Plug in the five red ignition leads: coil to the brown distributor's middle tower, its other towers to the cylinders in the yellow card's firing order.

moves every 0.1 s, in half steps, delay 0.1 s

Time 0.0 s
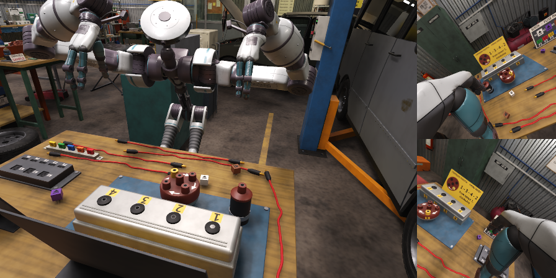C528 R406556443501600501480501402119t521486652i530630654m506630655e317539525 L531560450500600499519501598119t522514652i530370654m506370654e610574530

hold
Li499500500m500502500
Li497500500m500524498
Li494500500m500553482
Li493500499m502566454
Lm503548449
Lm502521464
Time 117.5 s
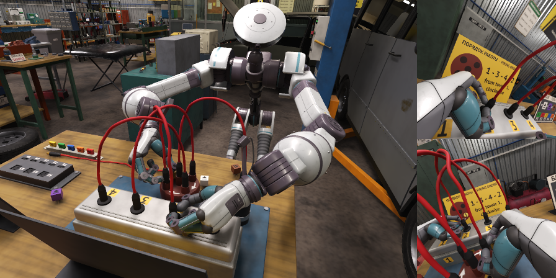C528 R470610381559565452438498422005t527536634i527568636m509556579e414603533 L483606348415547523527502596002t527459632i529428636m509444579e607603448

R498506496t500499500i500502500 L495500496t500501500i500498500
R498504496t500499500 L498500499t500501500i500498500
R496504499t499496500i499504500 L511494496t500504500i500496500
R492502501t498493501i499509500m500499505 L532488491t500508502i499491500m500501505
R485498506t496492500i498512500m500498509 L556474489t498506501i498492499m500500507
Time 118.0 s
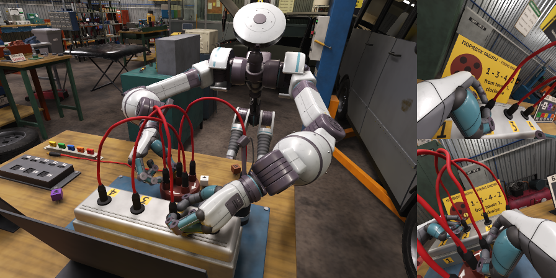C528 R470611381559565452438498422009t528533634i527571636m509556579e414603533 L483606347415547523527501596006t527462632i529425636m509444579e608603448

R484488511t498498499m500498509 L573464492t498502501i498495499m500500507e560488497
R478482516500500503500t499502499m500500507 L587454497t498499500i498499499m500500507e577480497
R474480518501500506500t500505500m500501505 L594448505500498497500i499500500m500501506e584484500
R468480519504498508500t499504500m500501504 L595446513498498493500m500501505e592478504
R464480521506498512500t499504500 L593448522497498490500
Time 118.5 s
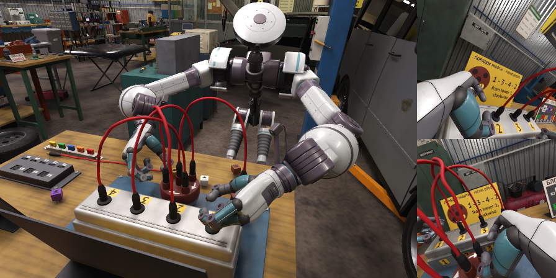C528 R464607385557567452438497422017t525531634i526583636m509554591e411600537 L505594346415548521525502597014t525466633i526418635m509445590e629599448

R458482523507496518500e483466520 L591446528496496485500m500500502
R454482528509496522500t500502500e483462520 L589446538496494479500
R444482535511496526500e481462526 L583446549495492476500
R439482539511494528500e482462524 L577450560496492472500
R427486545513494530500 L566456572495492466500
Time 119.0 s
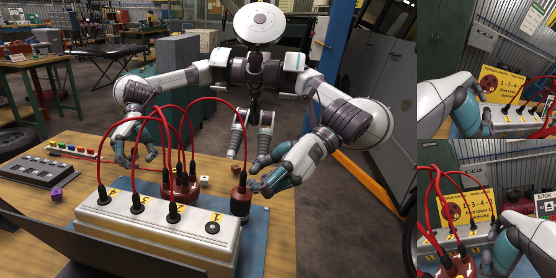C528 R453603391547578458441492420014t524534634i526583636m509555592e407593541 L526582355422560515520503598014t525466633i526418635m509446593e650590451

R420490550515496531500 L553460579495492464500
R415494557516496532500 L534472585495492464500
R416498560516494532500 L518480586495494464500
R416502560516494532500e481472546 L501494586497496463500e509450504
R414506558515496531500e482474544 L484502585497498463500
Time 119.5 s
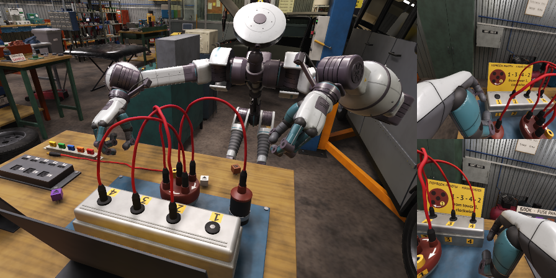C528 R432601405525592470448487416014t524534633i526583636m509555592e402586551 L540575375442581504512503599014t524466633i526418635m509446593e665576456

R416508560516496529500e484480545 L468512583497498463500
R416512560516496529500e485486546 L455522581497498460500
R417514558516496529500e487486545 L443532577497500460500
R417516558516496529500 L432540574497502460500
R420518558517496528500 L423548570497502460500
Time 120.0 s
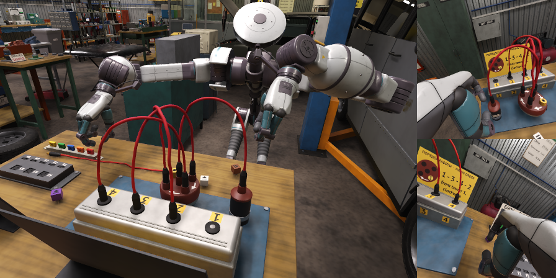C528 R406605423497599485456485411014t524534633i526583636m509555592e397580566 L532580398474597500510503599014t524466633i526418635m509446593e653564452

R425518554515494526500 L418550566497502460500e387468474
R429520552517494525500 L416556560497504460500e377468478
R433520550517496525500 L414558556497504460500e373476483
R438520543515496526500 L414562548496504462500e368478489
R440522540514496525500 L412564544495506464500
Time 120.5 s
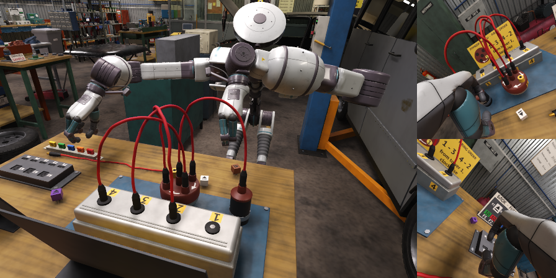C528 R386609438474597498463488408014t524534633i526583636m509555592e395580576 L512594413508600497513502599014t524466633i526418635m509446593e622558447

R445522537515496524500 L414566538493506462500
R448520533517496525500 L414566536493508462500
R452522531517494525500e498496516 L417566531493508462500e363498520
R457522528515494524500e499496512 L423564527493508462500
R462522524515494524500e499498512 L426562522492508464500
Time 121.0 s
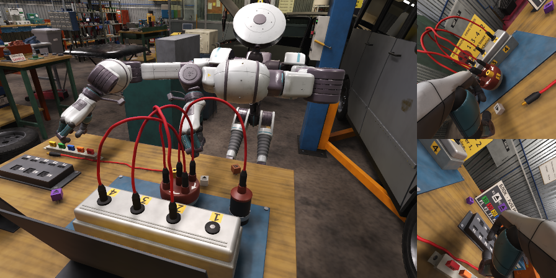C528 R372614447455589508469493405014t524534633i526583636m509555592e394580580 L493610421538592491519501598014t524466633i526418635m509446593e593557449

R466526522516496522500 L430564520492508467500
R468526519513496520500 L436562515491508471500e396550532
R472528514509496514500 L444556511493506475500e412558532
R480528510506498509500 L460544507496504485500e443548523
R489524504 L475526504e472536511
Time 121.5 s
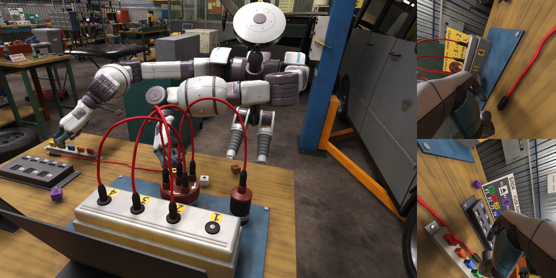C528 R362621453439578516474500403014t524534633i526583636m509555592e394581583 L476626426563576484525500597014t524466633i526418635m509446593e560567459

R496514502500500503500 L492514501
hold
hold
hold
L500508500500502500500
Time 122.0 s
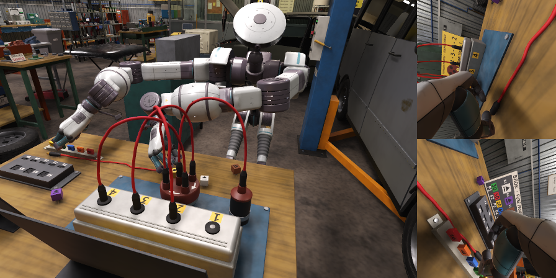C528 R361623453438577516474500403014t524534633i526583636m509555592e394582583 L474629426564575483526501597014t524466633i526418635m509446593e559570459

L502514501500502503500
L503520500500502503500
L504524501500502503500
L503524500500502503500
L501520498
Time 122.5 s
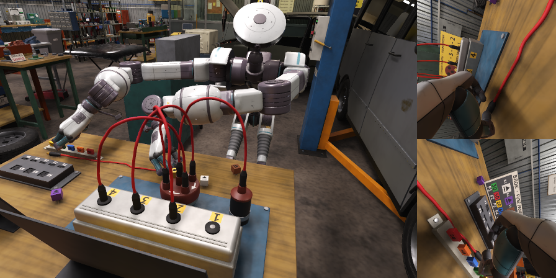C528 R361623453438577516474500403014t524534633i526583636m509555592e394582583 L474632426562576482527501596014t524466633i526418635m509446593e561573458

L500516500
L499512502
L499506502
hold
hold
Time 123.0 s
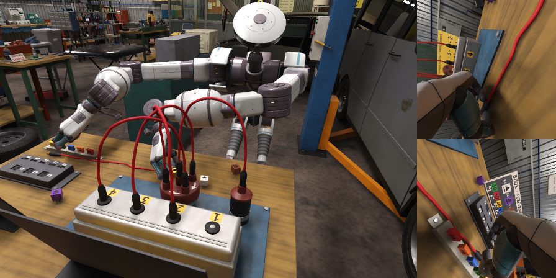C528 R361623453438577516474500403014t524534633i526583636m509555592e394582583 L474636426561577481528501596014t524466633i526418635m509446593e561575458

Lt499497500i500504500
Lt500495500i501505500
hold
Li500505500
Lt500499500i500505500
Lt500504500
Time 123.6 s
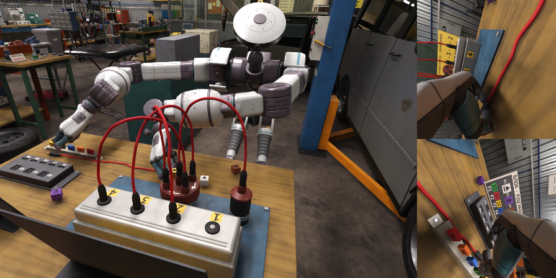C528 R361623453438577516474500403014t524534633i526583636m509555592e394582583 L474636426561577481528502596006t524461633i526423635m509446593e561575458

Li501505500
hold
Li501504500
Lt500496499i500502499m500500499
L502504501t501489496i501508496m500500496
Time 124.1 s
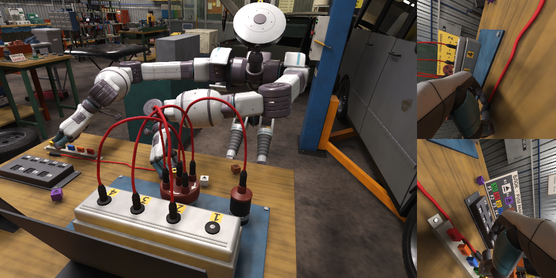C528 R361623453438577516474500403014t524534633i526583636m509555592e394582583 L474636426561577481528502596008t524465633i527428635m509446593e561575458

Lt502483493i503513492
Lt502484493i503514492m500500496
Lt502482493i503517492m500500496
Li502517491m500500496
Lm500500496
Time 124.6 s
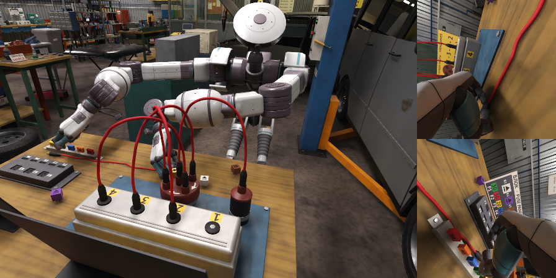C528 R361623453438577516474500403014t524534633i526583636m509555592e394582583 L474636426561577481528501596004t524461633i527429635m509445587e561575458

Lm500500496
hold
Lm500500496
R503500500 L500494500
R507500498 L500478500
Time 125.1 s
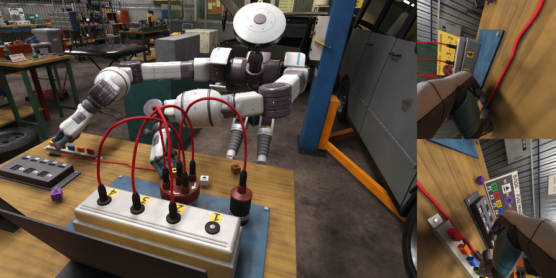C528 R361623453438577516474500403014t524534633i526583636m509555592e394582583 L474636426561577481528501596004t524461633i527429635m509445581e561575458

R514498495 L503454500502500501500t502484492i503516491m500499498e507470498
R523492492 L506430499502500504500t502488495i503512494m500499498e514458495
R533482489 L511410496502498511500t501492496i500509495m500499498e530452490
R541474488 L518400493503498520500t502494498i496507496e548434486
R551470485 L531398488504498528500t503492497i499509495e569402484
